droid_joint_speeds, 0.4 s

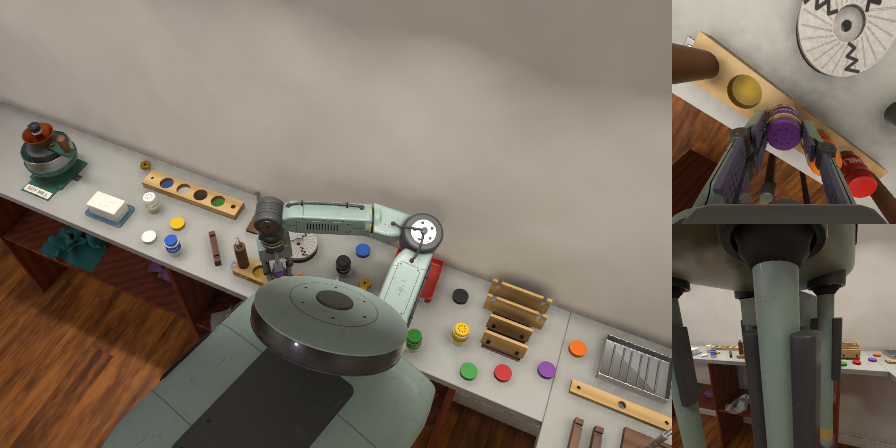R joints -7 106 -78 118 110 -93 76, 369 381 66, 0 0 -100, 78 -62 0, 40. Torso joints 616. Base. Camera -181 -299 1405, 46 39 -80, 64 -77 -1

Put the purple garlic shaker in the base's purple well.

[0.00, 0.00, 0.00, 0.00, 0.00, 0.00, 0.00, 0.54, 0.000, 0.000, 0.000, 0.000]
